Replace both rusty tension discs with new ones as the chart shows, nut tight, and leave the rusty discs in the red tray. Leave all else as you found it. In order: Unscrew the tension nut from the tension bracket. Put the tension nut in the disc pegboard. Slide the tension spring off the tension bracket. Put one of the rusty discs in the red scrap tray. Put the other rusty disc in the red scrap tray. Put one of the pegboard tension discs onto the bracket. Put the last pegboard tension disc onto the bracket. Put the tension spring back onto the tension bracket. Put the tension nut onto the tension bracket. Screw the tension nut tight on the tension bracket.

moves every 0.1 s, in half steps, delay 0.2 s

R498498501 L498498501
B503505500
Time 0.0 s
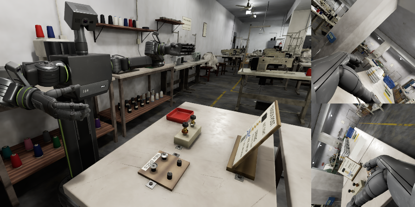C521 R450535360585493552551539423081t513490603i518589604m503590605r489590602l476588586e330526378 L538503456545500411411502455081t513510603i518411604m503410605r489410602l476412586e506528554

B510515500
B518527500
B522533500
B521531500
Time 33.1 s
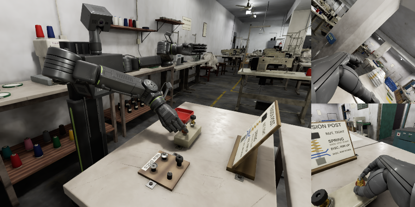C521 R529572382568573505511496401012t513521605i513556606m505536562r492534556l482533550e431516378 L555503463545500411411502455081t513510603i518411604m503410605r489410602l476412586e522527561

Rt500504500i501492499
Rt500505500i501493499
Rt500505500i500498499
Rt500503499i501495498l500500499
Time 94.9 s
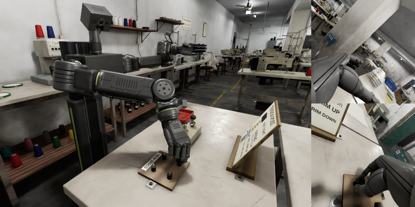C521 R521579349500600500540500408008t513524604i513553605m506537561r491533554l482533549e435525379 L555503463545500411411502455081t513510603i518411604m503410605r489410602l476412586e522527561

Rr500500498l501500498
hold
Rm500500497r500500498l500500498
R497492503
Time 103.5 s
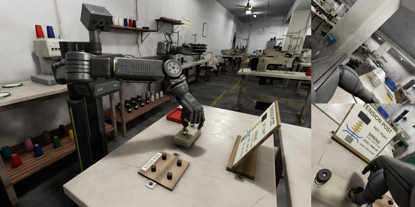C521 R536567380500600500573500432036t512504604i513568605m505536562r492533555l482533550e442519385 L555503463545500411411502455081t513510603i518411604m503410605r489410602l476412586e522528561

R503498476t499509500
R495498476t497507500
R483498477t495505500
R476500484t493502500
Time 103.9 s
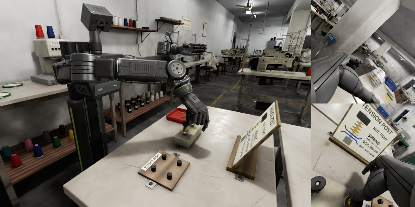C521 R538567378500600500573500431028t519512605i513568605m505536562r492533555l482533550e445520387 L555503464545500411411502455081t513510603i518411604m503410605r489410602l476412586e522528561

R472500492t492498500
R470500502t493494500e480490486
R475500514t495491500
R481500521t498489500
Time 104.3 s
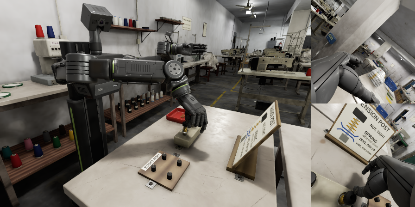C521 R535567375500600500573500431019t512520604i513568605m505536562r492533555l482533550e442519385 L555503463545500411411502455081t513510603i518411604m503410605r489410602l476412586e522527561

R491500526t501490500
R501500526t503492500
R511498522
R517498517t506498501
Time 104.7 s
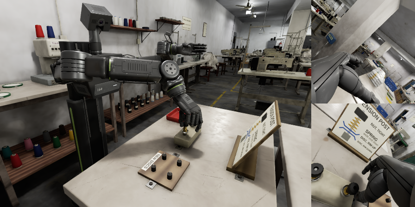C521 R533568378500600500573500431030t507510604i513568605m505536562r492533555l482533550e440518383 L554503463545500411411502455081t513510603i518411604m503410605r489410602l476412586e522527561

R521498506t506501501
R521500497t506504501
R518500487t504507500
R511500482t502509500
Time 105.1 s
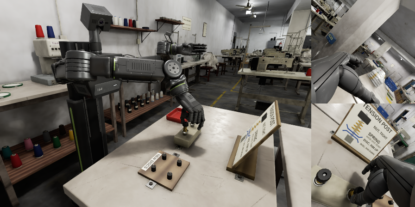C521 R536567380500600500573500432037t512503604i513568605m505536562r492533555l482533550e443518385 L555503463545500411411502455081t513510603i518411604m503410605r489410602l476412586e522527561

R502500477t499509500
R495498476t497508500
R485498476t495506500
R476500481t493503500
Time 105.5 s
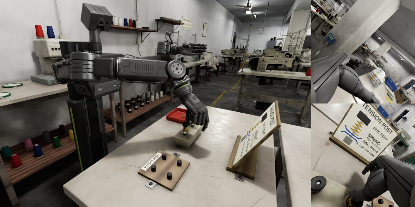C521 R538568378500600500573500431029t519511604i513568605m505536562r492533555l482533550e445519387 L555503464545500411411502455081t513510603i518411604m503410605r489410602l476412586e522527562

R471500491t492499500
R470500502t492494500
R474500512t495491500
R481500521t498490500
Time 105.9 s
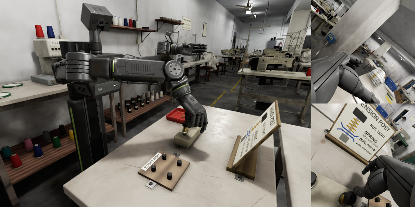C521 R535567375500600500573500431019t513520604i513568605m505536562r492533555l482533550e442519385 L555503463545500411411502455081t513510603i518411604m503410605r489410602l476412586e522527562

R491500526t501490500
R500500524t502492501
R503498519t504495501
Rt506498501
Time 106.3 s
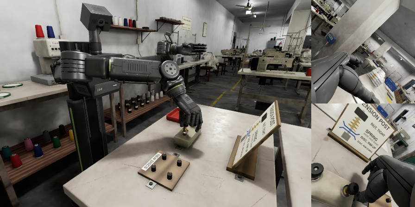C521 R533568378500600500573500431030t507510604i513568605m505536562r492533555l482533550e440518383 L554503463545500411411502455081t513510603i518411604m503410605r489410602l476412586e522527561

hold
Rt506503500
Rt504504500
Rt504506500
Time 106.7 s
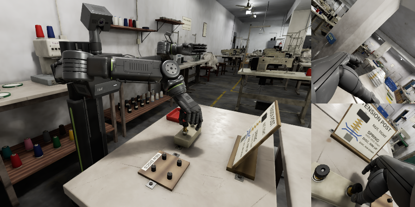C521 R533568379500600500573500432035t511505604i513568605m505536562r492533555l482533550e441518384 L555503463545500411411502455081t513510603i518411604m503410605r489410602l476412586e522527561

R501500502t502506500
R510500505t501507500
R517500504t500508500
R521498500t500508500
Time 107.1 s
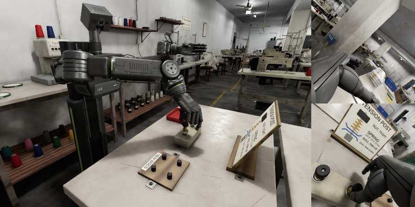C521 R534568380500600500573500432033t515506604i513568605m505536562r492533555l482533550e441518384 L555503463545500411411502455081t513510603i518411604m503410605r489410602l476412586e522527561

R520500493t499509500
R517500483t498509500
R507500478
R496500474t496504499
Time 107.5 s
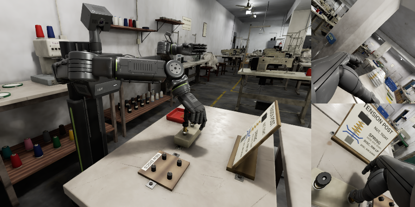C521 R537568380500600500573500431029t516511605i513568605m505536562r492533555l482533550e444518386 L555503464545500411411502455081t513510603i518411604m503410605r489410602l476412586e522527561

R488498476t495502499
R480498480t495499499
R475500490t495496500
R473500499t496493501
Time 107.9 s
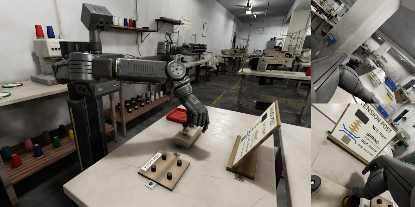C521 R538568376500600500573500431021t514519604i513568605m505536562r492533555l482533550e444519386 L555503463545500411411502455081t513510603i518411604m503410605r489410602l476412586e522527562

R474500509t497491501
R479500518t499490501
R488500523t502490500
R498498525t503492500
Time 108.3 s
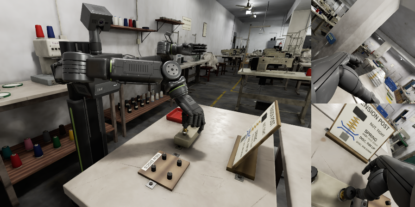C521 R534568375500600500573500431024t508516604i513568605m505536562r492533555l482533550e441519384 L555503463545500411411502455081t513510603i518411604m503410605r489410602l476412586e522527561

R507498523t505495500
R514498519
R520498511t506501501
R523500502t505504501
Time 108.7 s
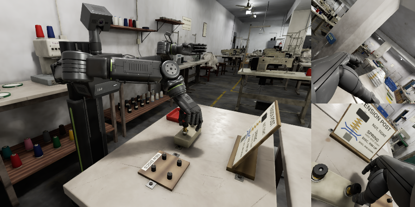C521 R533568379500600500573500432034t509505604i513568605m505536562r492533555l482533550e440518384 L554503463545500411411502455081t513510603i518411604m503410605r489410602l476412586e522527561

R520500493t504506501
R514500483t502508500
R507498478t500508500
R496498474t498509500
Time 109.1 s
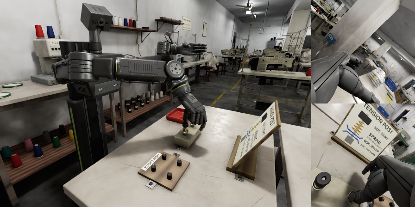C521 R537568380500600500573500432035t516505605i513568605m505536562r492533555l482533550e444519386 L555503464545500411411502455081t513510603i518411604m503410605r489410602l476412586e522527561

R488500476t496508499
R479500479t494507499
R473500484t491505499
R468500493t489500500
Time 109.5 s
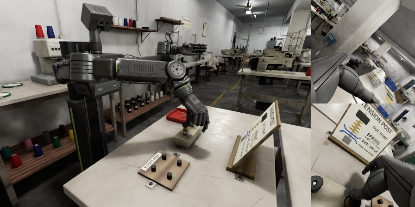C521 R538568377500600500573500431027t521513604i513568605m505536562r492533555l482533550e445519387 L555503464545500411411501455081t513510603i518411604m503410605r489410602l476412586e522527562

R470502505t489494501
R475502517t492490501
R486500523t496488501
R497500527t500490500
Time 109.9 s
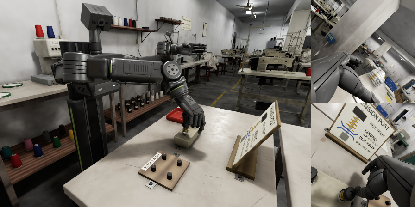C521 R534568375500600500573500431020t509519604i513568605m505536562r492533555l482533550e441519384 L555503463545500411411502455081t513510603i518411604m503410605r489410602l476412586e522527561

R508498525t502493500
R514500519t504496500
R520498511t507499501
R523498502t507502501
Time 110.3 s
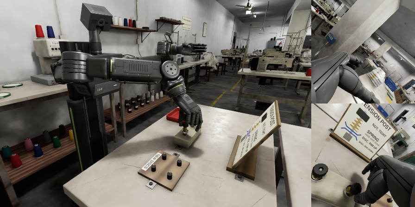C521 R533568379500600500573500432033t506507604i513568605m505536562r492533555l482533550e440518384 L554503463545500411411502455081t513510603i518411604m503410605r489410602l476412586e522527561

R520498493t509506501
R516500481t506509501
R508500475t503511500
R498500473t499510500
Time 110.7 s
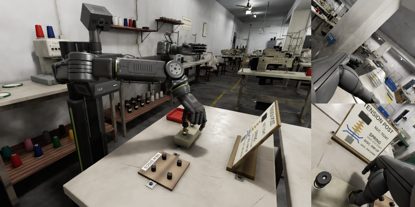C521 R537568380500600500573500432037t514503604i513568605m505536562r492533555l482533550e444519386 L555503464545500411411502455081t513510603i518411604m503410605r489410602l476412586e522527561

R492494478499492498500t497508500
R488484484499476498500t494505500
R482478497500462500500t491502500
R472476516500454500500t493498500
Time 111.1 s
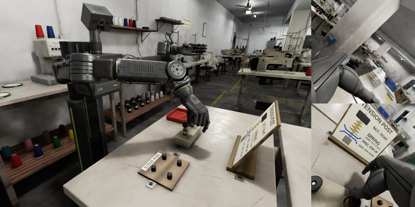C521 R538568376500600500574500433024t519515604i513568605m505536562r492533555l482533550e445520387 L555503464545500411411501455081t513510603i518411604m503410605r489410602l476412586e522527562

R462482533500452500500t494496500
R457496542500452500500t497492500
R462510538502452499500t500488501
R474522522502452499500t501490500
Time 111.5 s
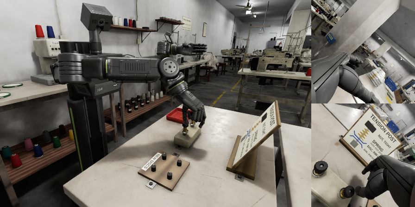C521 R534564378500600499589500454020t510520604i513568605m505536562r492533555l482533550e438519382 L555503463545500411411502455081t513510603i518411604m503410605r489410602l476412586e522527561

R487520509502460499500t503497500
hold
R498504501
hold
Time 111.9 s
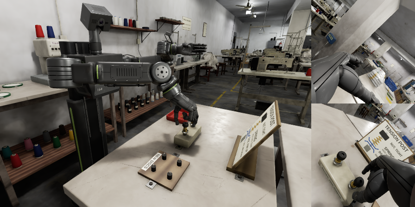C521 R530567382500600500598500478030t511510604i513568605m505536562r492533555l482533550e432522378 L555503463545500411411502455081t513510603i518411604m503410605r489410602l476412586e522527561

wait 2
Rt501503500i500497500
Rt501506500i500495500
hold
Rt500505500i500495500
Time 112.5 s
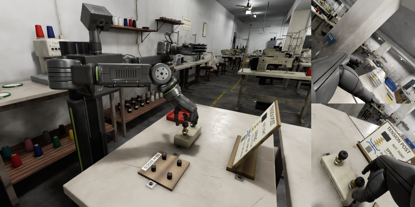C521 R530568382501600500598499480029t512511604i513568605m505536562r492533555l482533550e432522378 L555503463545500411411502455081t513510603i518411604m503410605r489410602l476412586e522527561

Ri500496500
Rt500503500i500496500
Rt500503500i500496500
Rt500503500i500496500
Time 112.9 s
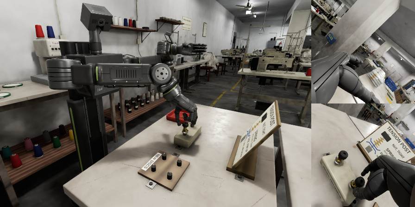C521 R530568383501600500598500480020t513517604i513562605m505536562r492533555l482533550e432522378 L555503463545500411411502455081t513510603i518411604m503410605r489410602l476412586e522527561

Rt500503500i500496500
Rt500503500i500496500
Rt500503500i500496500
Rt500503500i500496500
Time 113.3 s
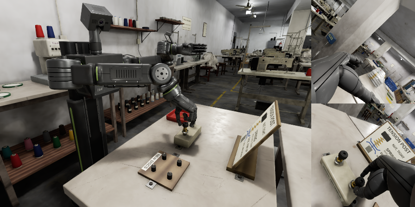C521 R530568383501600500598500480015t513520604i513557605m505536562r492533555l482533550e432522378 L555503463545500411411502455081t513510603i518411604m503410605r489410602l476412586e522527561

Rt500504500i500495500
Ri500495500
Rt500505499i501495498
Rt501516495i503483494m500500498r500501498l500500498
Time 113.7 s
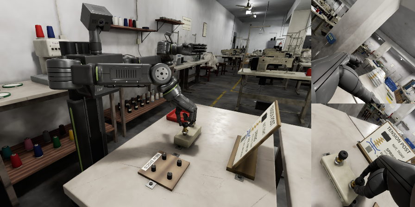C521 R530568383501600500598500480010t513522604i513554606m505536562r492533555l482533550e432522378 L555503463545500411411502455081t513510603i518411604m503410605r489410602l476412586e522527561

Rt503527489i505474487m500500497r500500497
Rt503530486i505471484l501500498
R496498501500504500500t503531486i505471484m500500497r500500498l501501498
R496498501500532500500m500500497r500500498
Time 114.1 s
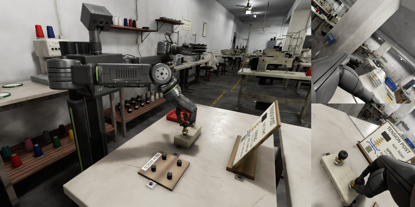C521 R530568382500600500598500480007t513524604i513551605m505537560r492534553l482533548e432522378 L555503463545500411411502455081t513510603i518411604m503410605r489410602l476412586e522527561

R497498503500564500500r500500498l500500498
R498498501500588500500m500500497r500500498l500500498e535468528
R498498501500594500500
R497498500498570501500t508529486m500500498r500500498l500500498
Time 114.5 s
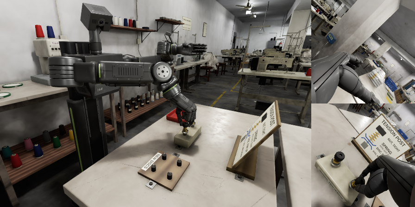C521 R530568383500600500592500460006t510525604i514551605m505537557r492534551l483533546e433521378 L555503463545500411411502455081t513510603i518411604m503410605r489410602l476412586e522527562

R496498498497540500500t511529487m500500498r500500498
hold
Rt513530486m500501498r500501499l500501499
R496498498500500500500
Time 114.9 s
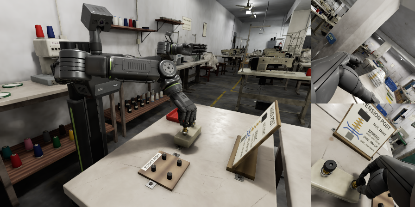C521 R531568383500600500571500429006t507526603i515551605m505537554r492534549l482533544e439517383 L555503464545500411411502455081t513510603i518411604m503410605r489410602l476412586e522527561

hold
Rt512530486i504472485r499501499l500501499
hold
R496498501500518500500
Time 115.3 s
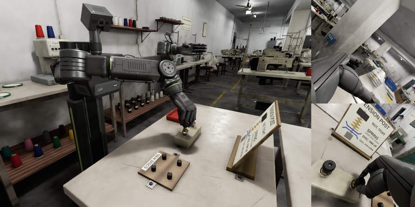C521 R530568383500600500570500429006t509525604i515551605m505538553r492534548l482534543e439517383 L555503463545500411411502455081t513510603i518411604m503410605r489410602l476412586e522527561

R496500501501550502500t512531485r500501499e537472537
R497500503501580502500e560450567
R497498503500596500500e573444588
R497496503497584500500
